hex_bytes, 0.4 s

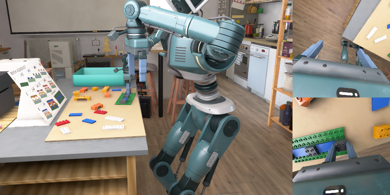R -121 455 1661, -1 100 -1, 9 1 100, 31. L -35 185 894, -1 100 1, -34 -1 94, 110. Base. Camera 487, 0 29 96, 100 2 0

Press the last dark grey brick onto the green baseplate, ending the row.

8028077B9800800800FD3800800800800800800000800800800
